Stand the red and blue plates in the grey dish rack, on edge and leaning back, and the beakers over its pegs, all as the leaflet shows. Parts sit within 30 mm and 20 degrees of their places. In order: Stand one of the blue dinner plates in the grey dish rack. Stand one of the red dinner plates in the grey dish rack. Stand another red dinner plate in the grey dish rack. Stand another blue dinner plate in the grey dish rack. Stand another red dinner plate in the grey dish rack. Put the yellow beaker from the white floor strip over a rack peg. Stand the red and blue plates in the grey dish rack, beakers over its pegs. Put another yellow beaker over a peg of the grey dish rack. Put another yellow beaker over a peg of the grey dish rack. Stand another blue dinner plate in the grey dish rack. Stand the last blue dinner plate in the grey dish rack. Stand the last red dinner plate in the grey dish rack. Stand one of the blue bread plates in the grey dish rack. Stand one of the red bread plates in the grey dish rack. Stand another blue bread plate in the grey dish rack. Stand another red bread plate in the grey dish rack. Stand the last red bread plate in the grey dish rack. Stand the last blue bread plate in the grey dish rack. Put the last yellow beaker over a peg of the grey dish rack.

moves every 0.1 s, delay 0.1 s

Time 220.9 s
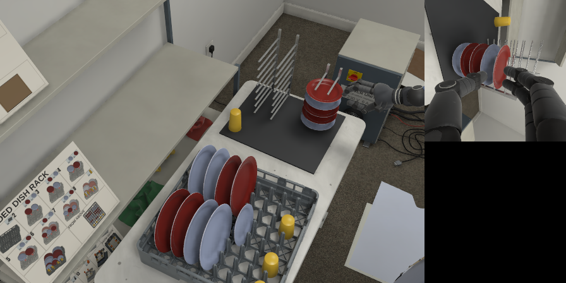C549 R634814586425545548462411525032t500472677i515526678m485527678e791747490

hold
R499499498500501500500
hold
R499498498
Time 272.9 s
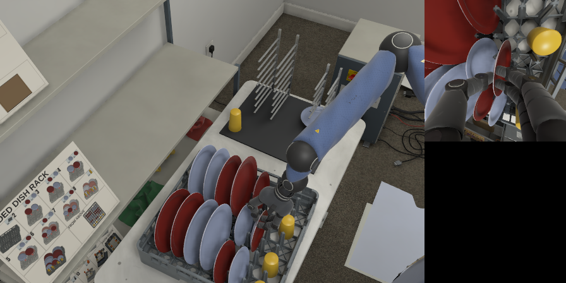C549 R536830452469595507584530455000t500488675i515508678m485509677e634705516

R500499499
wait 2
R500499499
R500500499t500522489m500480490
hold
R500499499
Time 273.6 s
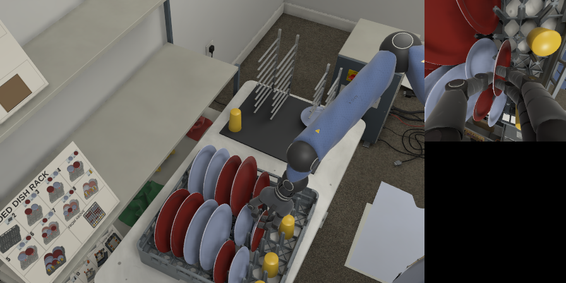C549 R536830453469595507584530455000t500488675i515508678m485509677e634705516

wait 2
Rt500511495i500490496m500490495
R501499498t500501500i500499500m500499500
Rt500499500i500501500m500501500
R502496498t500498500i500503500m500502500
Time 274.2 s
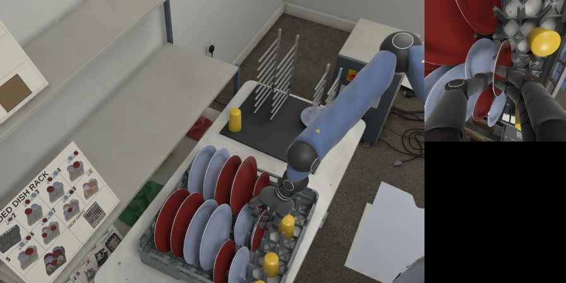C549 R537830452469595507584530455000t500487676i515509678m485510678e634705516

R503488498t500497499i500503499m500503499
R504479498500501500500t500492500i500510500m500509500
R508475503498508498500t500486500i500515500m500515500
R512476510495516495500t500490501e511482501
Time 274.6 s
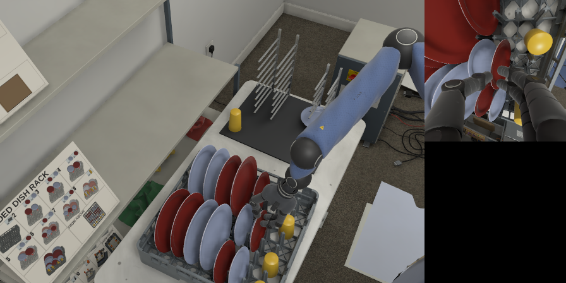C549 R538825452469595507583530453013t500481676i515516678m485516678e636702516

R514487515494522493500e508489501
R514497519493525492500i500503500e508499503
R516504524492527493500t500499500e518509510
R520506530491526495500e529513514
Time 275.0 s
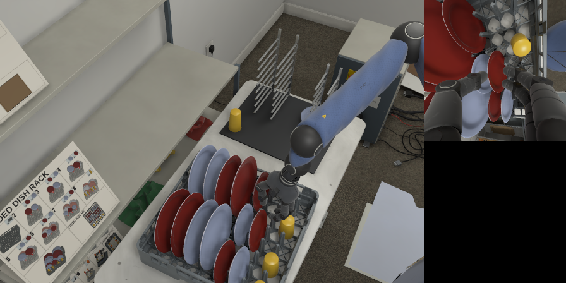C549 R545820460480598506566518427031t500473676i515526678m485526678e640698517

R526508537490526497500
R531508542490526498500
R534509545489526500500
R534509546489526501500e568522517
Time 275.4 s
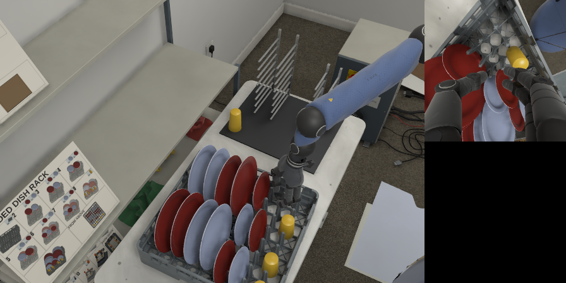C549 R556824476485599498533503406031t500472676i515526678m485526678e657704524

R535510547489526502500e570522513
R535510547489526503500e572523509
R535509548489526504500
R536510548489525504500
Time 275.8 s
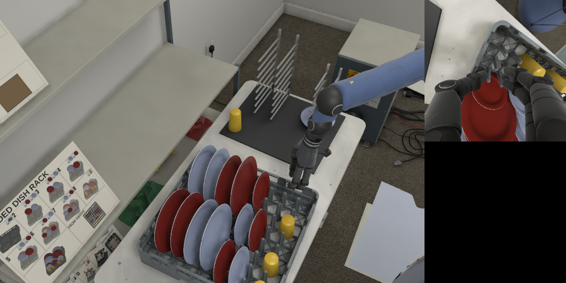C549 R571828496479597488496487401031t500472676i515526678m485526678e686713530

R536509547489525504500
R537510547490526504500e567523494
R536510547490526505500e564522490
R536510547490525506500e561522488
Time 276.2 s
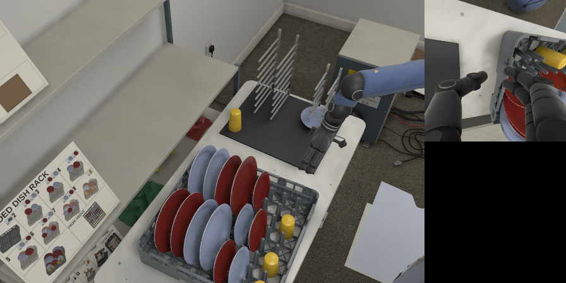C549 R586833517468593483462471412031t500472676i515526678m485526678e715723529

R536511547490525506500e557521485
R536510547490526507500e553520484
R535510546491526507500
R535511546491526507500
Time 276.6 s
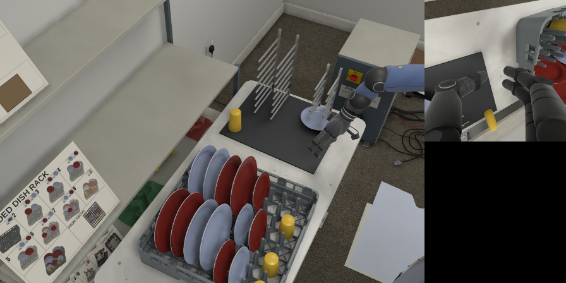C549 R600837537454587483437454438032t500472676i515526678m485526678e739731523

R533512545492526508500
R533512545493526508500e539518480
R532512544494527509500e535516481
R530512543494527509500
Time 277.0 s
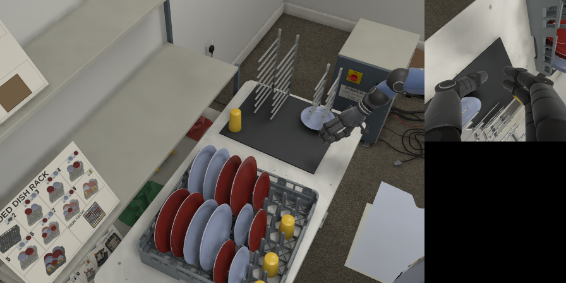C549 R614843557440580493425441471032t500472676i515526678m485526678e757739515

R528513541495527510500
R526513540497527510500
R524514537498527510500
R520514534499526511500
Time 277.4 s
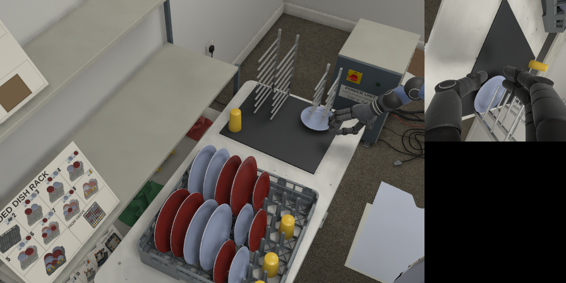C549 R626848575431572512428431505032t500472676i515526678m485526678e769745508

R516513529500524510500e512518488
R511511522501522509500e508515491
R506507515502517507500
R503505508502511505500
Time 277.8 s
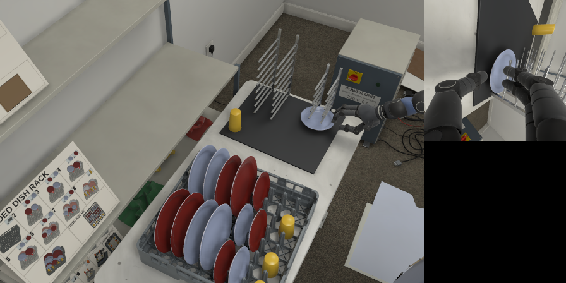C549 R632854588430563534443422528032t500472676i515526678m485526678e774752503

R500502503
R499500500501502501500
R498498499
hold
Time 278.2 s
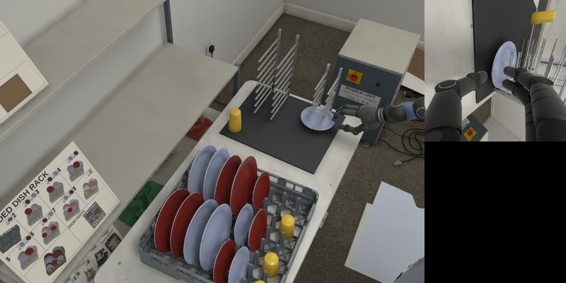C549 R633855590431560539448420530032t500472676i515526678m485526678e775754501

hold
hold
R499498498
R499497498
hold
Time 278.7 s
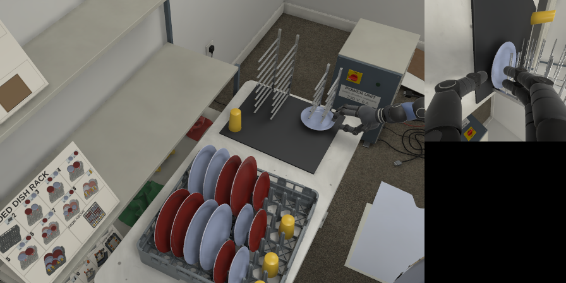C549 R633855590431560540448420530032t500472676i515526678m485526678e775754501

hold
hold
R497502501t500504500i500495500m500496500
R494505504
R491507505t500504500i500495500
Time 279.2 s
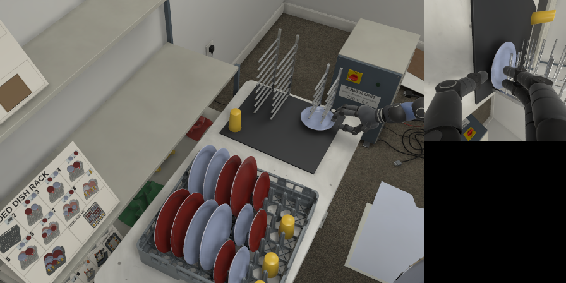C549 R632856591431560539448420530028t500474676i515524678m485525678e775755502

R489507506t500504500i500495500m500496500
R489507505t500504500i500495500
R491506504t500504500i500495500m500496500
R494504502t500504500i500495500m500496500
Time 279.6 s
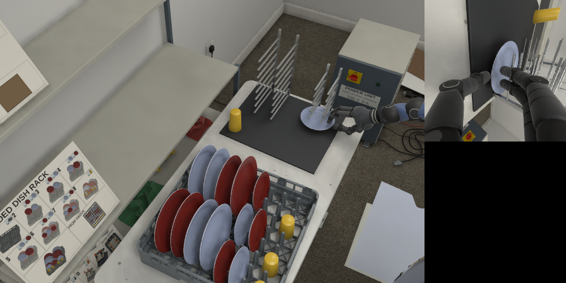C549 R628860593431560539448420530017t500479676i515518678m485520678e770758504

R495502501t500504500i500495500m500496500
Rt500504500i500495500m500496500
Rt500504500i500495500m500496500
Rt500504500i500495500m500496500
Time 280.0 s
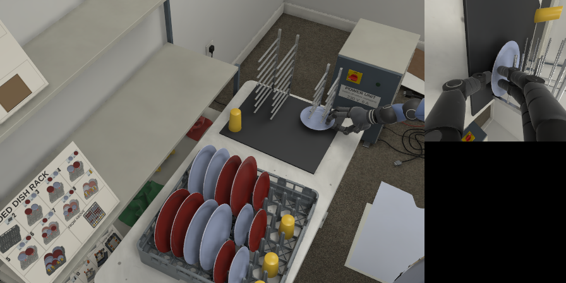C549 R626861594431560539448420530008t500484676i515512678m485516678e768759505

Rt500499500i500495500m500496500
Rt500499500i500500499m500496500
Rm500496500
Rm500496501
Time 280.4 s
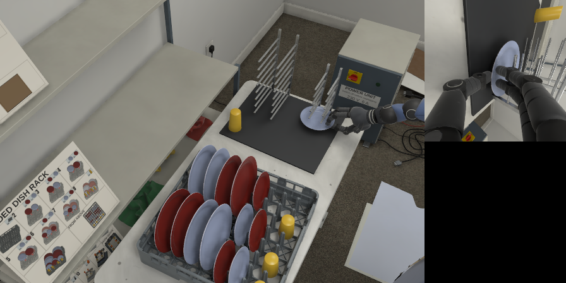C549 R626861594431560540448420530005t500483677i515510678m485511678e768759505

Rm500501500
Rt500511496i500492498m500494497
Rt500520491i500485494m500487493
R501497498t500525487i500480491m500481491
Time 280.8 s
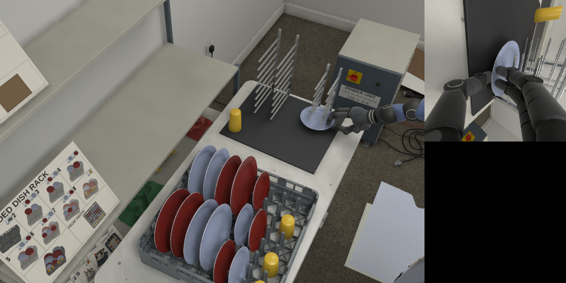C549 R626861594431560540448420530001t500486676i515509677m485509677e768759505

R507494492
R513490485i500480491m500481491
R520484479499500499500e521486489
R522478475498500497500i500481491e524480488
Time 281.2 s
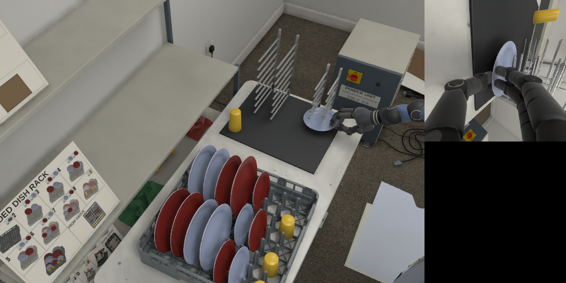C549 R630858590431560540448420530000t500487676i515508677m485508677e772758503

R522470475496500493500e521476490
R519464477494499489500e515474494
R514457479491495484500e505470502
R509456481490491481500e491471512
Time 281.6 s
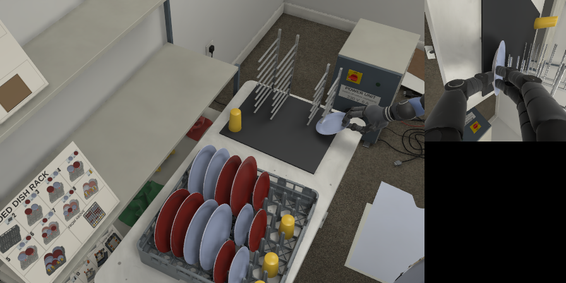C549 R640847580438570536439428535000t500488675i515508677m485508677e781748498

R501463483492484483500e484476516
R494474482494477487500e478482519
R489482481495473489500
R484483480497472491500t500520490i500480490
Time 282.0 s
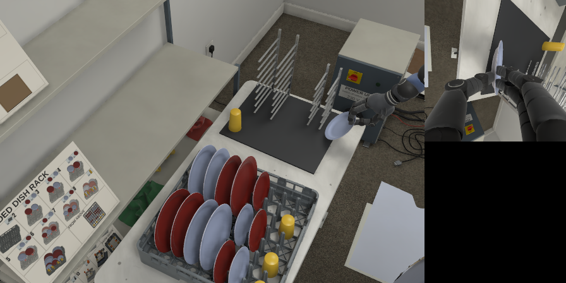C549 R641835572448584515419446522000t500489674i515508677m485508677e777738503

R477482477499472492500
R472481473501472492500
R467480470503472492500e459484525
R466480469503472492500e456482525
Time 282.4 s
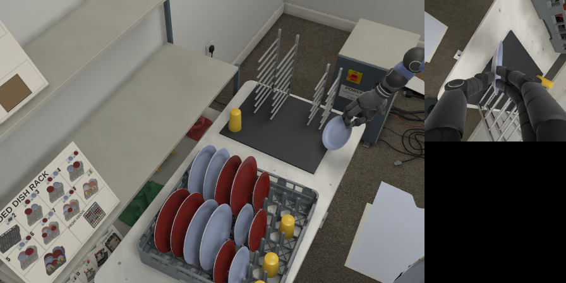C549 R632828562455589496411455488000t500489674i515507677m485508677e765733511

R465480469504472492500e454483524
R465480468504472492500e452483523
R464479468505473493500e450480519
R463480468505473493500
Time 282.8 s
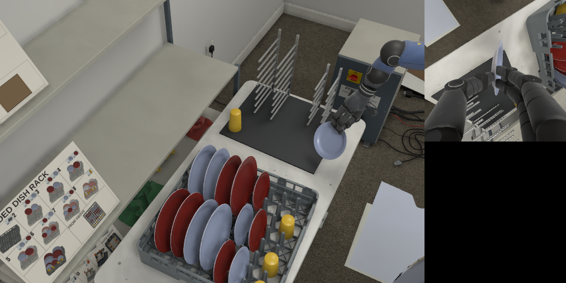C549 R618821549469594487420466451000t500489674i515507677m485508677e748726520

R464481468505472493500
R464480468506472493500
R464481467506473493500e444476512
R464481467506473494500t500520491i500480489m500480490e441459507
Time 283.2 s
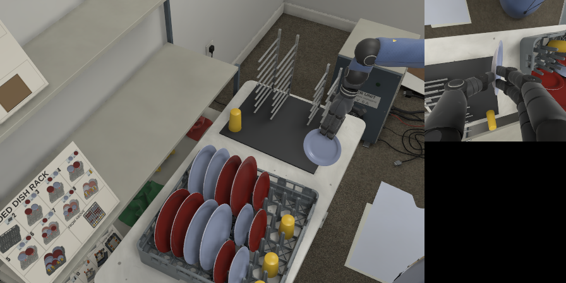C549 R604814536483597486443478421000t500489674i515507677m485508677e727717527

R464482468506473494500e438441501
R465482468507473494500e437436495
R466482468507473495500e439449492
R467485468506473495500e444464491
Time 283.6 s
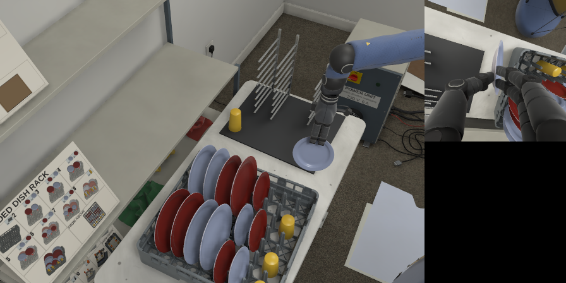C549 R590807523496600491476490403000t500489675i515508677m485509677e701695527

R468487469506473496500e443463486
R468487469507474497500e445462483
R469488468508474497500e449470483
R469491469508473497500e453479484
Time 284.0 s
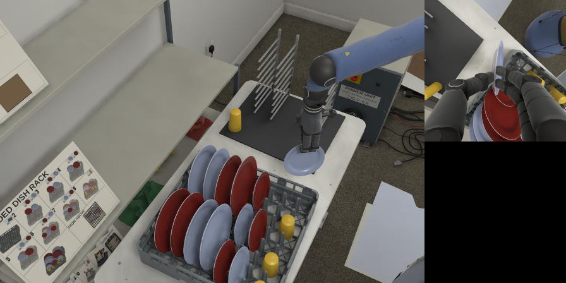C549 R577803511504600501515500401000t500489675i515508677m485509677e677678522

R470493470507473498500e458485485
R471494471507473499500e462487485
R473496472507473500500e466489485
R474498472507473501500e470491486
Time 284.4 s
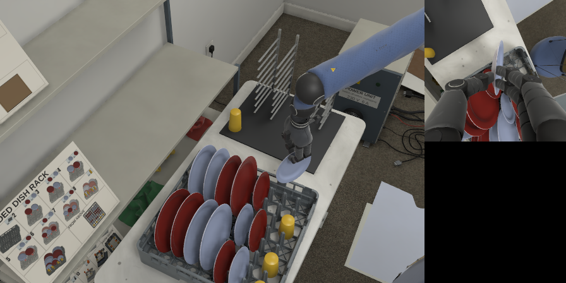C549 R565800499503599513552509415000t500489675i515508677m485509677e659670514

R475501474507474502500
R477503476507474502500
R481505479506475503500e487505497
R485505483505479503500e494511503
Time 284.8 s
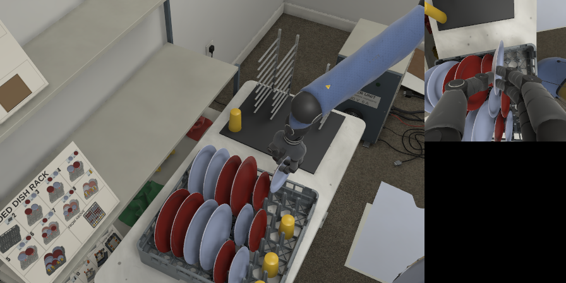C549 R555802489495597523580518442000t500489675i515508677m485509677e647666509

R490505488504484503500t500519491i500479488m500479489
R493504492503489502500
hold
hold
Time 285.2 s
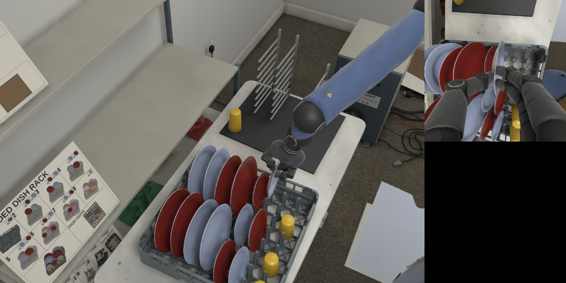C549 R550804485486596525589523461000t500488675i515507677m485509677e644669509

R500498498500500501500
hold
R500499499
hold
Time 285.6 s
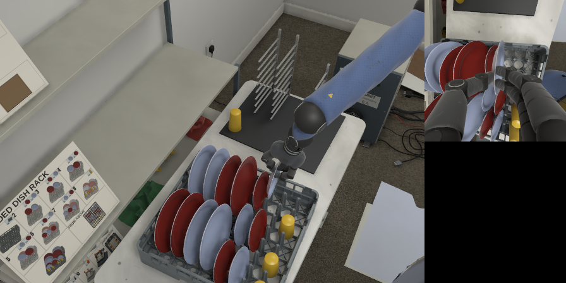C549 R550804485485596525589524462000t500488675i515507677m485509677e645669509

hold
hold
R500500499
hold
hold
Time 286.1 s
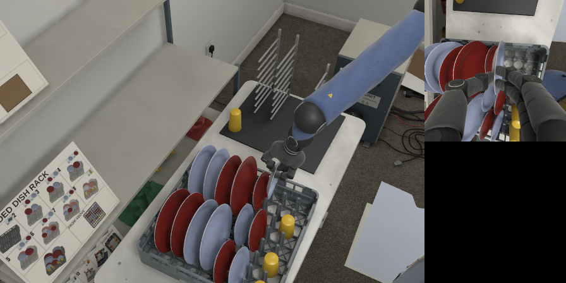C549 R550804485486596525589524462000t500488675i515507677m485509677e645669509

hold
R499507498499502496500
R500517497498504493500
R500529497498503494500
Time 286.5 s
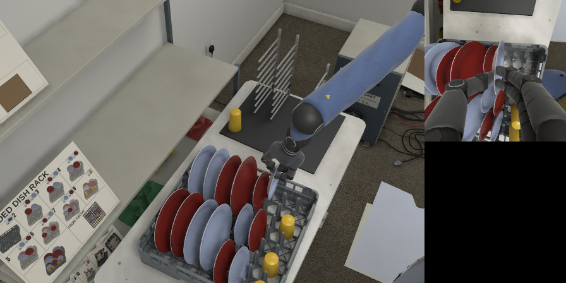C549 R551807485489596524589520460000t500488675i515507677m485509677e643670509

R500536498499502497500t500518492i500479488
R502540498e488529506
R503537498e490526505
R502528497e493521504
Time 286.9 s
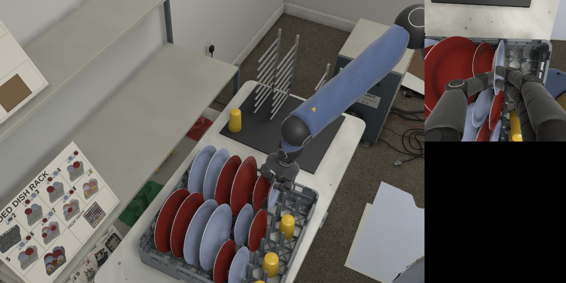C549 R551823485494597523589515457000t500488675i515507677m485508677e636680510

R501519497e495516503
R499509498
hold
hold
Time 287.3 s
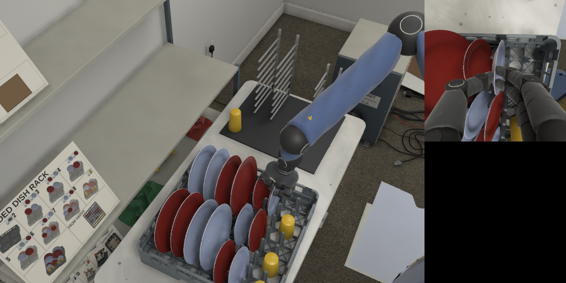C549 R551830484494597523589516457000t500488675i515507677m485508677e634686511

hold
R500498499
hold
R500498499
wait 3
R500499498t500509497i500489495m500489495
R501499498t500499500i500499500m500499500
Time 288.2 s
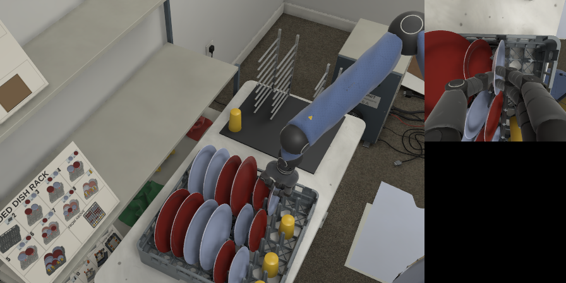C549 R552830485494597523589516457000t500488675i515507677m485508677e634686511

R502498498t500499500i500501500m500501500
R502495497t500498500i500502500m500503500
R501485496t500497499i500504499m500504499
R501476495t500492500i500511500m500510500
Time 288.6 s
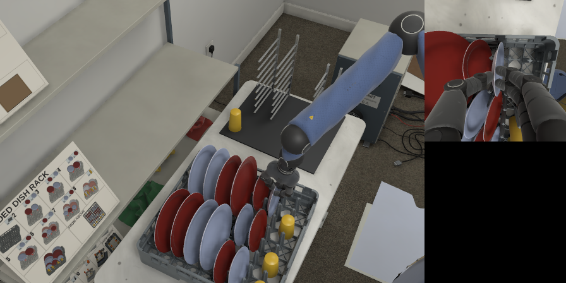C549 R552829484494597523589516457002t500485676i515509678m485510678e634686511

R501471495t500487500i500516500m500515500
R501474496t500490501i500513501
R500484497
hold
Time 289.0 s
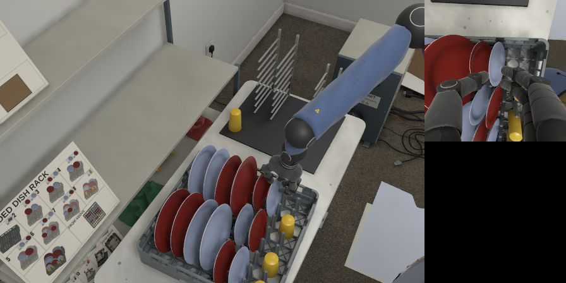C549 R553819483494597523589516457027t500474676i515523678m485524678e637679510

hold
Ri500501500
hold
hold
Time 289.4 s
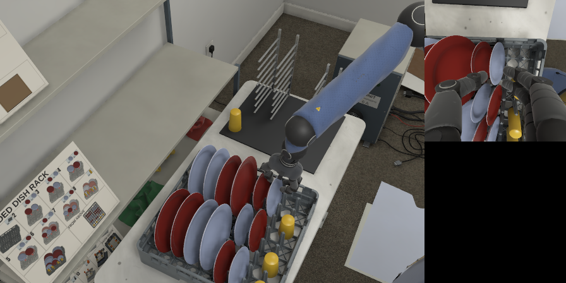C549 R553818483494597523589516457031t500473676i515526678m485526678e637678510

R498496509499503501500t500491500i500509500m500509500e508501504
R496494521497507503500t500483500i500517500m500517500e518503509
R493493537495513505500t500478500i500522500m500522500e526508514
R491494548494517507500t500484500e532514518
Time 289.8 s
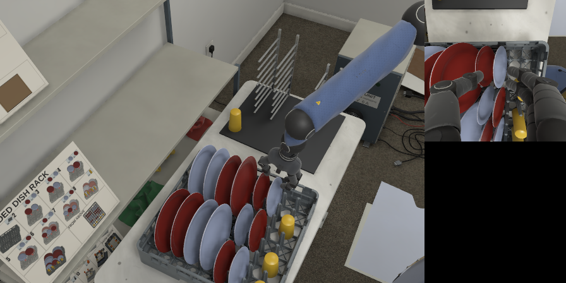C549 R552816489493598521585517451055t500460677i515538678m485538678e641678511

R488496559493521508500m500509500e533519519
R485499564493522509500e530524518
R483502566493523509500e524528516
R483505566493523509500i500501500e519530514
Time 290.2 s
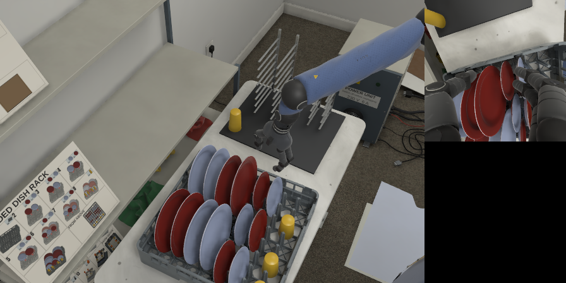C549 R546816514487598513564518426079t500448677i515550678m485550678e653684518

R482509565493523509500e513532512
R481511566494523510500e509536511
R480513564494523510500e504538509
R481515563494522509500e497538506
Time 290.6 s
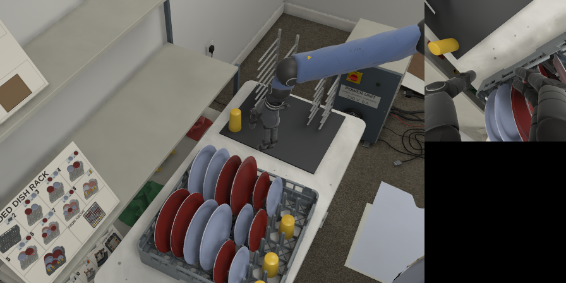C549 R538820542479597508534515407079t500448677i515550678m485550678e658697523

R480516563494522509500e491537503
R479515562494521509500
R478514562495520509500
R478514561496518508500
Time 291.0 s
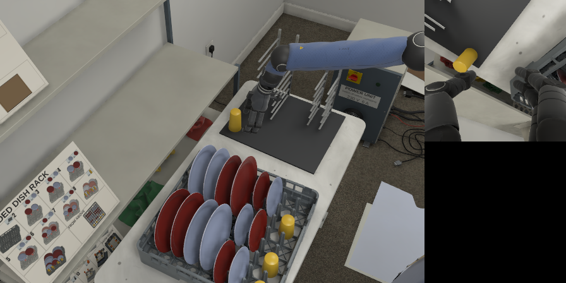C549 R529827569470595505502506400079t500448677i515550678m485550678e655711524

R479512556497515506500
R480509548499511504500
R483505535500506503500
R488502522
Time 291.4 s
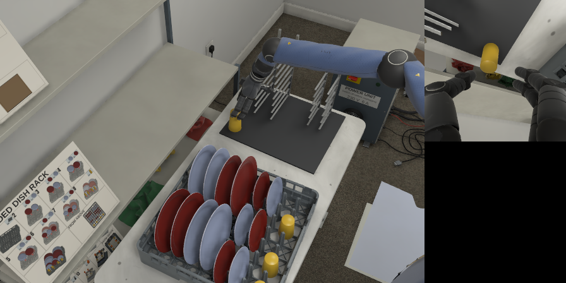C549 R521832592464593505483499402079t500448677i515550678m485550678e639725520

R493499510502501501500
hold
hold
hold
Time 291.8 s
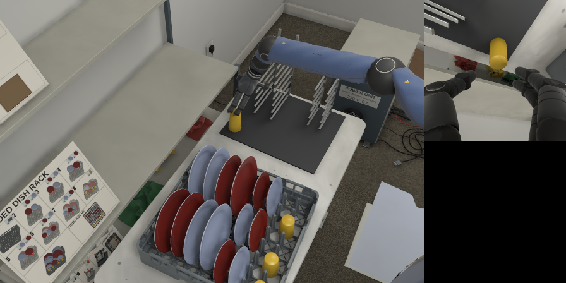C549 R519832596463593506481499402079t500448677i515550678m485550678e631728516

hold
hold
R500499496
R500499496
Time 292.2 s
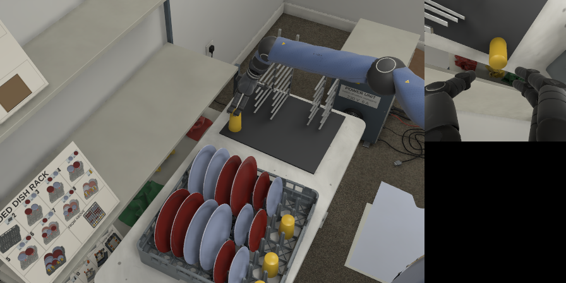C549 R518833596463593507481500402079t500448677i515550678m485550678e631728516

hold
hold
R503508496t500503500i500497500m500497500
R505518495t500505500i500495500m500495500
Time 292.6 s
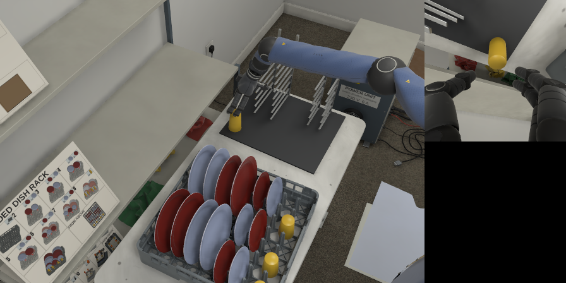C549 R518833596463593507481500402079t500448677i515550678m485550678e632728516

R505525496t500505500i500495500m500495500
R503524498t500505500i500495500m500495500
R502520498t500505500i500495500m500495500
R501513497t500505500i500495500m500495500
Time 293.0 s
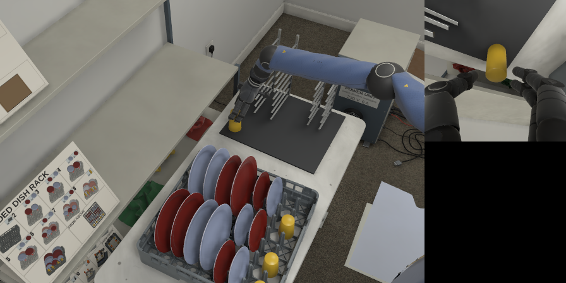C549 R520843595463593507482500402067t500454677i515544678m485544678e632734516

R500505497t500505500i500495500m500495500
Rt500505500i500495500m500495500
Rt500505500i500495500m500495500
Rt500505500i500495500m500495500
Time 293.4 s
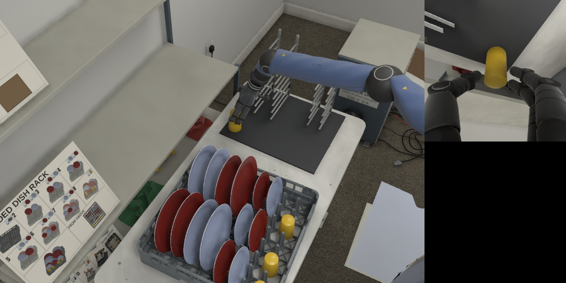C549 R520846595463593507481500402055t500461677i515539678m485539678e632736516

Rt500505500i500495500m500495500
Rt500505500i500495500m500495500
Rt500505500i500495500m500495500
Rt500505500i500495500m500495500
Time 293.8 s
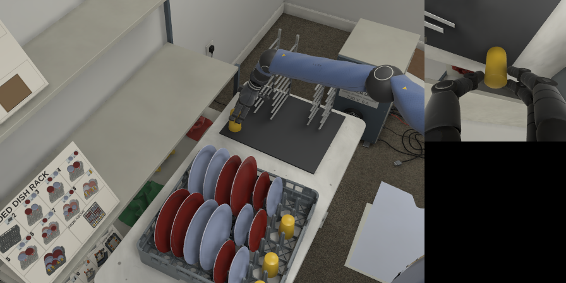C549 R520846595463593507481500402043t500467677i515533678m485533678e632736516

Rt500501500i500499500m500495500
Rt500501500i500499500m500499500
Rt500507498i500494498m500497499
Rt500514496i500490497m500492498
Rt500518494i500487496m500489496
Rt500516495m500489497
